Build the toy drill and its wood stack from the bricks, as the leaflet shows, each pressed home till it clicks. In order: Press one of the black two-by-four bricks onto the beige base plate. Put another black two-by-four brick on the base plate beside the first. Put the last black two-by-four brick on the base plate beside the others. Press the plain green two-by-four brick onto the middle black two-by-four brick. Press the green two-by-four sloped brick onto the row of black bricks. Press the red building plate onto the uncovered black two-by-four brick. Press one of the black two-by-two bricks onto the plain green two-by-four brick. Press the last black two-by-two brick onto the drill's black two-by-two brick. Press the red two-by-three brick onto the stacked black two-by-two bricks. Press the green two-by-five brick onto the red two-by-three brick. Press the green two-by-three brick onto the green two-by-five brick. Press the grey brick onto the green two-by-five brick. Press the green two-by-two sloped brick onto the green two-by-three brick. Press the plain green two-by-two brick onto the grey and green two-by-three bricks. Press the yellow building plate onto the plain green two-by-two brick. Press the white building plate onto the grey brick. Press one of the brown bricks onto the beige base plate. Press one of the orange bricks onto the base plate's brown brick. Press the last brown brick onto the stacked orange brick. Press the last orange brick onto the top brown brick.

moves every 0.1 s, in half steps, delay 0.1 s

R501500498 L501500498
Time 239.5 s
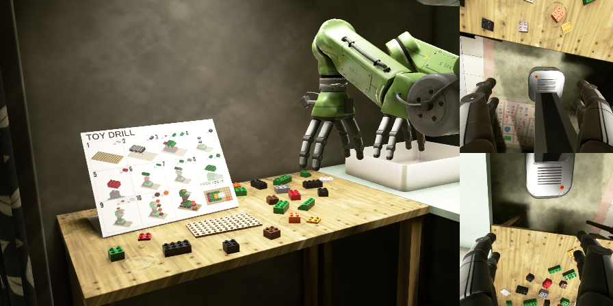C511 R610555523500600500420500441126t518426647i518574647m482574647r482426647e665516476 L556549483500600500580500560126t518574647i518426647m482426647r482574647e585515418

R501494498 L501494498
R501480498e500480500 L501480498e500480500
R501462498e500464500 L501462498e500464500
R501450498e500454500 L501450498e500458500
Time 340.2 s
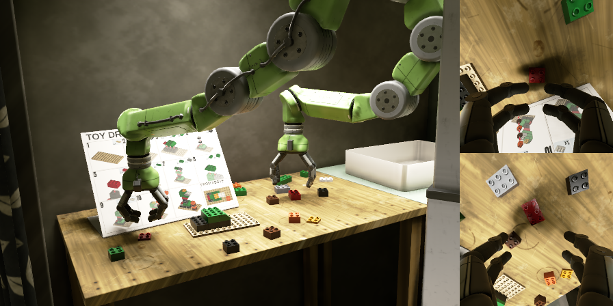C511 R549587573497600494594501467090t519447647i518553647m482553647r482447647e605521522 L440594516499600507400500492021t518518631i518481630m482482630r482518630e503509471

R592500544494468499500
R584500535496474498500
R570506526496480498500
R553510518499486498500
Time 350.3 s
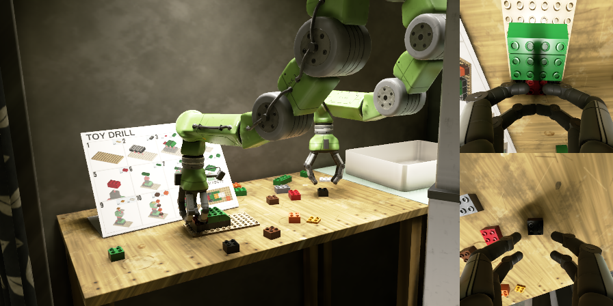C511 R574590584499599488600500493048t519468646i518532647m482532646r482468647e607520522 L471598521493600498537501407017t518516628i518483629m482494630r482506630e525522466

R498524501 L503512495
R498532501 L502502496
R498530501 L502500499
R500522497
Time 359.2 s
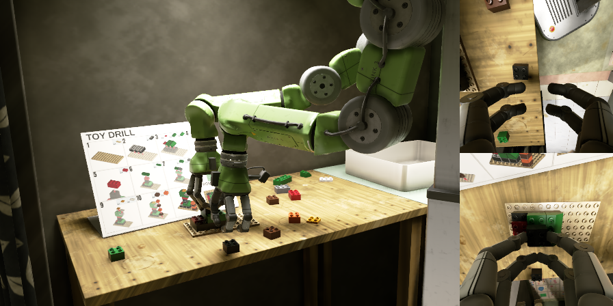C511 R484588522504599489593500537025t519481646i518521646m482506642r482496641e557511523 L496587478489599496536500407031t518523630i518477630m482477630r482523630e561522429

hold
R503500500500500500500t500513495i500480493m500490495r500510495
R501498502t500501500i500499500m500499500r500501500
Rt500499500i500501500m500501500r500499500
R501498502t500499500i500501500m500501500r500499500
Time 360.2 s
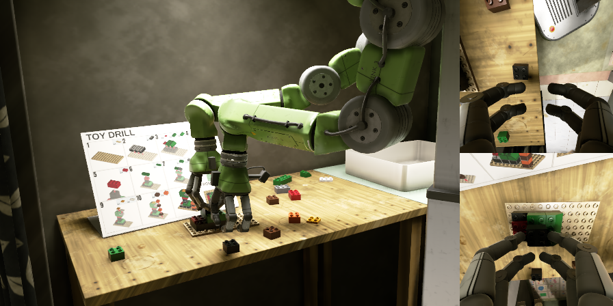C511 R484588522504599489593500537040t519472646i518528647m482516644r482486643e557510523 L496587478489599496536500407031t518523630i518477630m482477630r482523630e561522429

Rt500498500i500502500m500511502r500487502
R503496500m500506501
R503488500
R507476502r500498500
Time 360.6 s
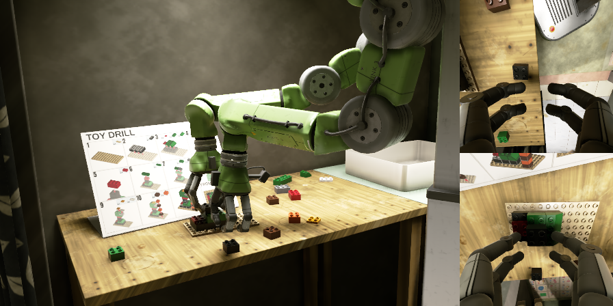C511 R484587522504599489593500537049t519468646i518532647m482530646r482470646e557510523 L496587478489599496536500407031t518523630i518477630m482477630r482523630e561522429

R516458510501502502500
R529450523503504500500
R548464544503506500500
R567486561503510500500
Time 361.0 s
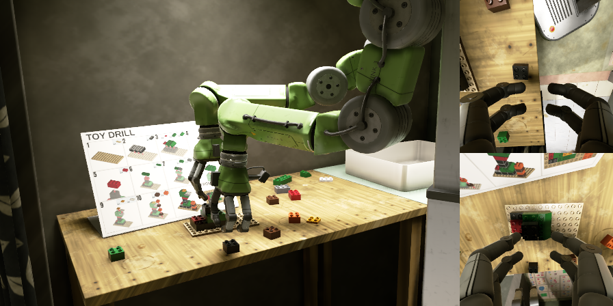C511 R488579526503600491594501535048t519468646i518532647m482531646r482468646e562511523 L496587478489599496536500407031t518523630i518477630m482477630r482523630e561522429

R581504571503510500500
R584512576503510500500
R583514577504512499500
R583514577504512499500
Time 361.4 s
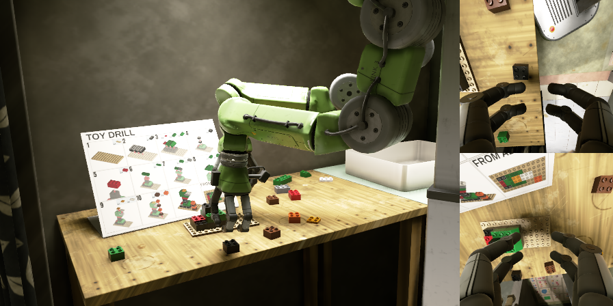C511 R502579539501600492596501529048t519468646i518532647m482531646r482468646e576516526 L496587478489599496536500407031t518523630i518477630m482477630r482523630e561522429

R582514576504512499500
R583514574504512499500
R583512574506510501500
R583512577507510499500
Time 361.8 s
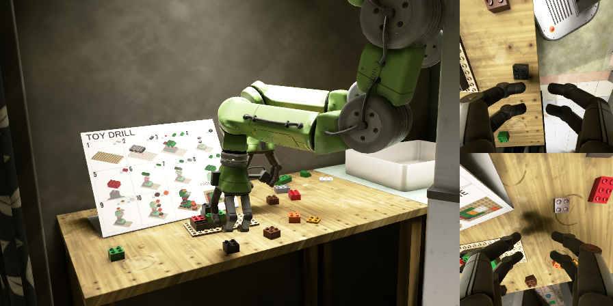C511 R519582555500600494598501520048t519468646i518532647m482531646r482468646e590519527 L496587478489599496536500407031t518523630i518477630m482477630r482523630e561522429

R583514577506512498500
R580514574504512499500
R575514568504510499500
R567514561504508499500
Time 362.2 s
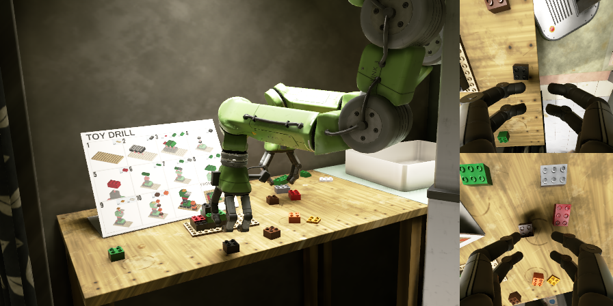C511 R539585574499600498599501511048t519468646i518532647m482531646r482468646e598521527 L496587478489599496536500407031t518523630i518477630m482477630r482523630e561522429

R556518550504508499500
R542520536504506499500
R524518520
R510516510502502499500
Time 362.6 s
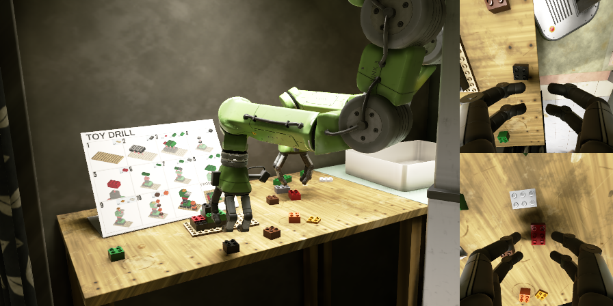C511 R549589583499600500600501506048t519468646i518532647m482531646r482468646e601521527 L496587478489599496536500407031t518523630i518477630m482477630r482523630e561522429

hold
Re500490497
hold
hold
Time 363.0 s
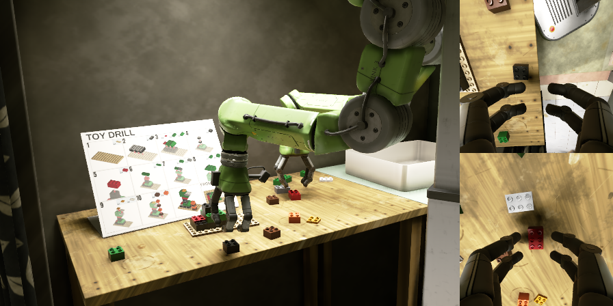C511 R550591584500600500600500505048t519468646i518532647m482531646r482468646e601522527 L496587478489599496536500407031t518523630i518477630m482477630r482523630e561522429

Lm500500501r500500501
Lt500505506i500494506m500494506r500506506
Lt500517514i500479515m500478515r500522515
Lt500536516i500461516m500461516r500539516
Lt500539510i500458509m500457509r500543509
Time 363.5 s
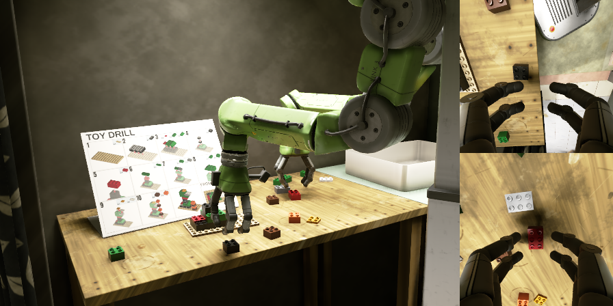C511 R550591584500600500600500505048t519468646i518532647m482531646r482468646e601521527 L496587478489599496536500407037t518527634i518473634m482474634r482526634e561522429

Lt500530503
Lt500517499i500486499
Lm500496499r500504499
Lt500503499
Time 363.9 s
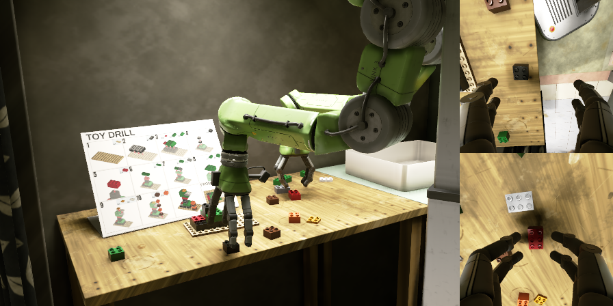C511 R550591584500600500600500505048t519468646i518532647m482531646r482468646e601521527 L496587478489599496536500407125t518569648i518429647m482428647r482572647e561522429

L500500500t500497499i500503500m500503500r500498500
L498504507t500491500i500509500m500508500r500492500
L494506518t500488500i500511500m500512500r500488500
R502500499 L489510527t500489500i500511500m500511500r500489500
L484512534501500502500t500493500i500510500m500511500r500489500
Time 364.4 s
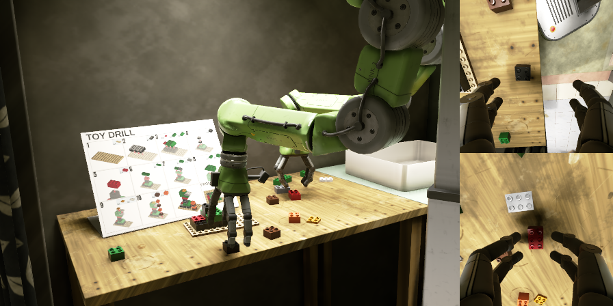C511 R550591584500600500600500505048t519468646i518532647m482531646r482468646e601521527 L496588479489599496536500407119t518567647i518433647m482432647r482568647e559523430

L487510528t500495500i500510500m500511500r500489500
L493506516t500496500i500510500m500511500r500489500
L498502507t500494500i500510500m500511500r500489500
Lt500493500i500510500m500511500r500489500
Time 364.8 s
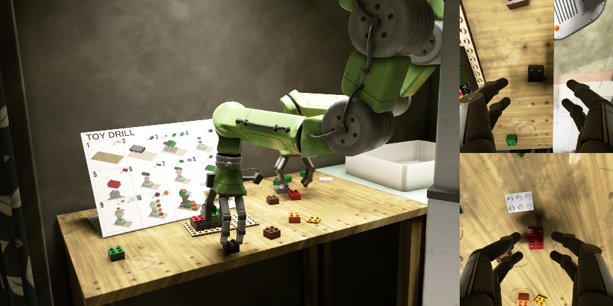C511 R550591584500600500600500505048t519468646i518532647m482531646r482468646e601521527 L493590485488599496536500407096t518557647i518445647m482447647r482554647e555524434

Lt500492500i500511500m500511500r500489500
Lt500492500i500511500m500512500r500489500
Lt500491500i500511500m500510500r500490500
Lt500491500i500505500m500505500r500495500
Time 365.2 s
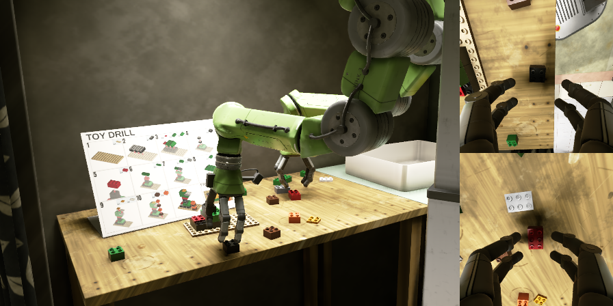C511 R550591584500600500600500505048t519468646i518532647m482531646r482468646e601521527 L492590486488599496536501407072t518547647i518459647m482461647r482539647e554524434

Lt500491500i500505500m500503500r500496500
Lt500498499i500502499m500502499
Lt500494499i500513498m500512498r500487498
L502500496t500497500i500502500m500501500r500499500
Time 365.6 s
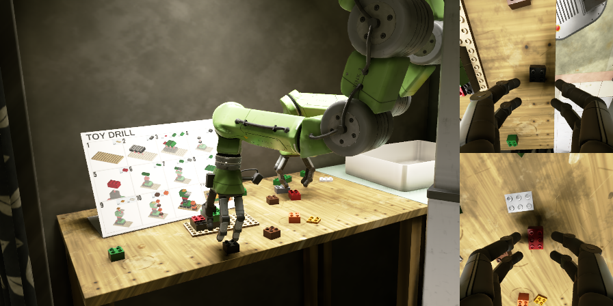C511 R550591584500600500600500505048t519468646i518532647m482531646r482468646e601521527 L492591486488599496536501407055t518537647i518466647m482467647r482533647e554524434

Lt500495500
hold
hold
L502506499
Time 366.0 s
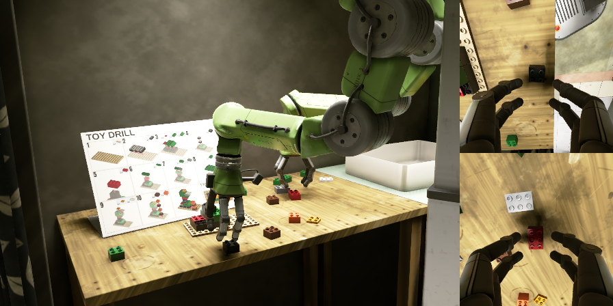C511 R550591584500600500600500505048t519468646i518532647m482531646r482468646e601521527 L492591486488599496536501407048t518533647i518469647m482469647r482531647e555524434

L502514499
L500522497
L500530497499502498500
L502528499
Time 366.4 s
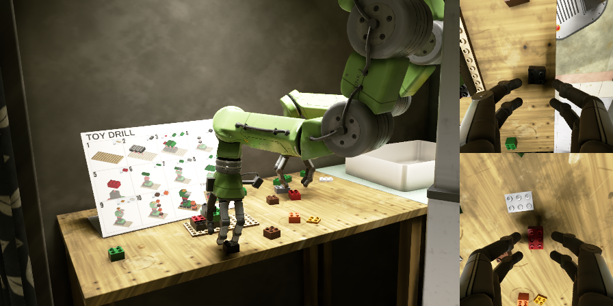C511 R550591584500600500600500505048t519468646i518532647m482531646r482468646e601521527 L492594486488599496536500407048t518532646i518469647m482469647r482532647e554525434

L502524499
L502516499
L502508499
hold
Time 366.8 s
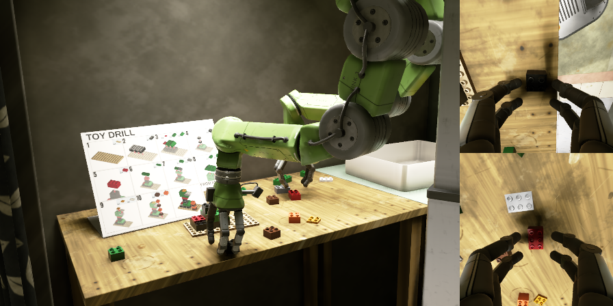C511 R550591584500600500600500505048t519468646i518532647m482531646r482468646e601521527 L492599486489599495535499406048t518532646i518469647m482469647r482532647e554526435

hold
hold
Lt500495500i500506500m500506500r500494500
Lt500489500i500512500m500511500r500488500
Lt500488500i500513500m500512500r500487500
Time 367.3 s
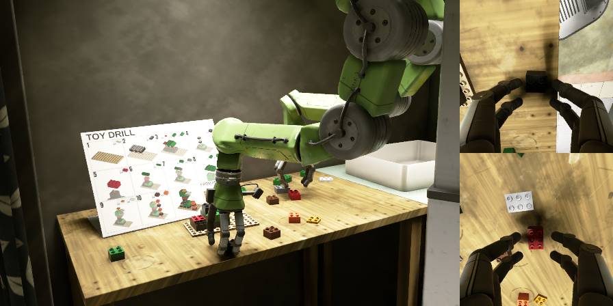C511 R550591584500600500600500505048t519468646i518532647m482531646r482468646e601521527 L492599486489599495535500406048t518532646i518469647m482469647r482532647e554526435

L502500499t500488500i500513500m500512500r500487500
Lt500497500i500503499m500512499r500488499
Lt500491496i500514494m500511495r500489495
Lt500482492i500528487m500520489r500479489
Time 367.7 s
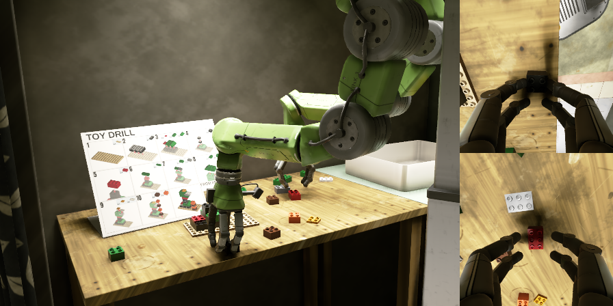C511 R550591584500600500600500505048t519468646i518532647m482531646r482468646e601521527 L492599486489599496535500406028t518522647i518478648m482482647r482517647e554526435

Lt500475488i500537480m500526484r500474483
L500492500i500536482m500519489r500480488
L502482499t500474488i500537481m500519490r500480489
L500466503m500519490
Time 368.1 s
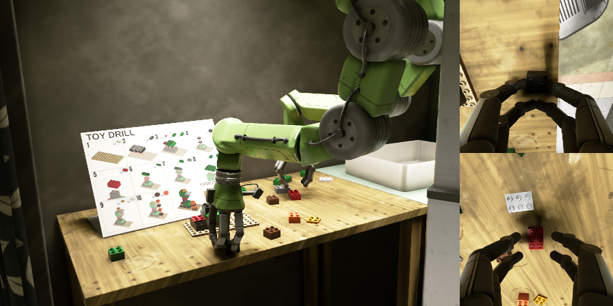C511 R550591584500600500600500505048t519468646i518532647m482531646r482468646e601521527 L492599486489599495535500406025t518521646i518480646m482494641r482505641e554526435

L498444510
L491438528
L483448552
L473456575
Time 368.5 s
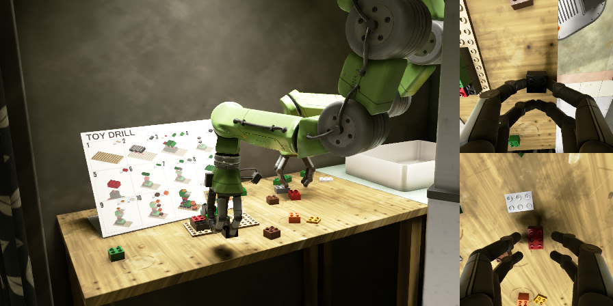C511 R550591584500600500600500505048t519468646i518532647m482531646r482468646e601521527 L492589488489599496535500406025t518521646i518480646m482494641r482505642e552525436

L469462589500498500500
L467464593
L469464592
L473468584500500500500
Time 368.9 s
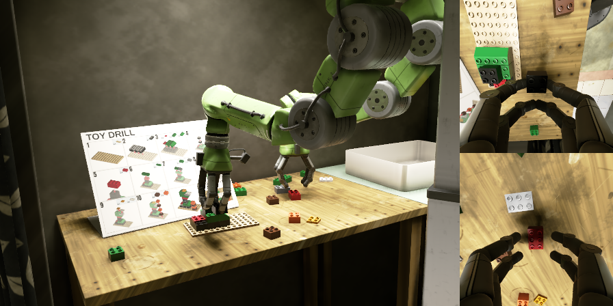C511 R550591584500600500600500505048t519468646i518532647m482531646r482468646e601521527 L486582504488599495536500407025t518521646i518480646m482494641r482505642e541523449

L477474570
L482492551
L488512536
L494524518
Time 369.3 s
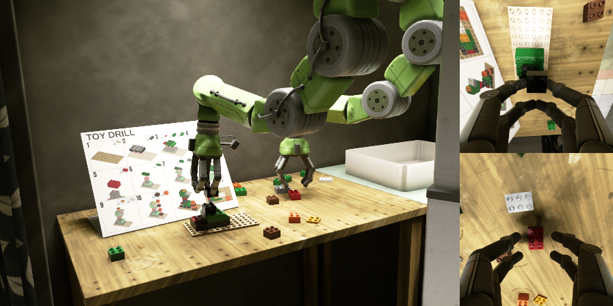C511 R550591584500600500600500505048t519468646i518532647m482531646r482468646e601521527 L480576522489599494536499407025t518521646i518480646m482494641r482505642e532520463

L498522507
L500514500
hold
L500500497
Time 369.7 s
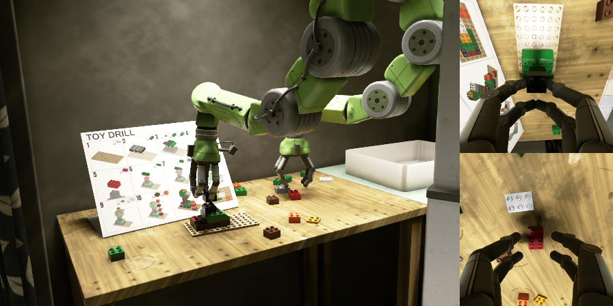C511 R550591584500600500600500505048t519468646i518532647m482531646r482468646e601521527 L479581525489599495536499407025t518521646i518480646m482494641r482505642e530520465

hold
hold
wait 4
L500500497
L499502496
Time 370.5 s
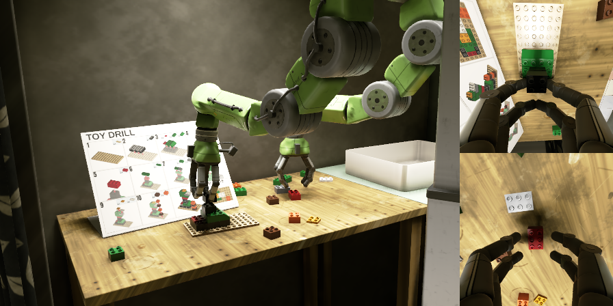C511 R550591584500600500600500505048t519468646i518532647m482531646r482468646e601521527 L479581525489599495536499407025t518521646i518480646m482494641r482505642e530521465

L498502494502498499500
L496502495
L499504496
Le497490503
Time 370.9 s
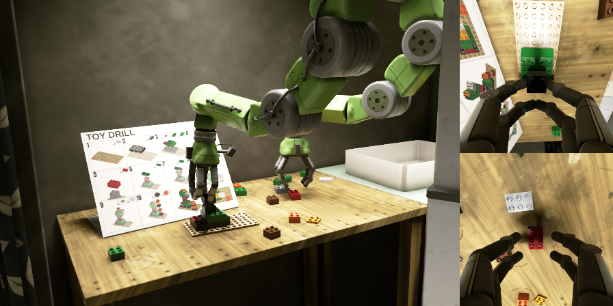C511 R550591584500600500600500505048t519468646i518532647m482531646r482468646e601521527 L478582524489599495536500407025t518521646i518480646m482494641r482505642e530521465

L502502499
L502502499
L502504499
hold
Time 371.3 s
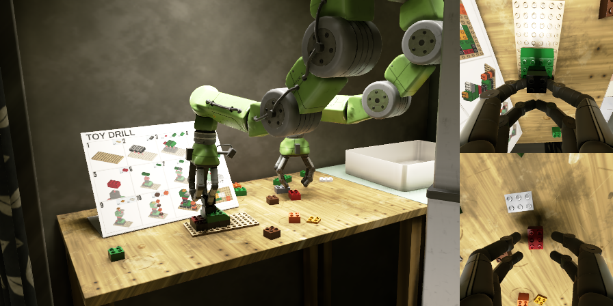C511 R550591584500600500600500505048t519468646i518532647m482531646r482468646e601521527 L478583524489599496536500407025t518521646i518480646m482494641r482505642e530520465

L500504497
L500506497
R500506497 L502510496
R500514497 L502516496
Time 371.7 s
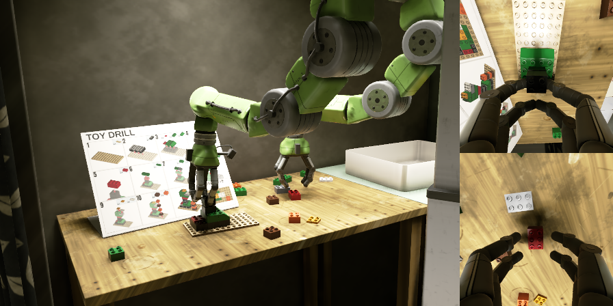C511 R550591584500600500600500505048t519468646i518532647m482531646r482468646e601521527 L478583524489599496536500407025t518520646i518480646m482494641r482505642e530520465

R499524498 L502522496
R499530498 L503524495
R499530498 L503522495
R499524498 L503524495
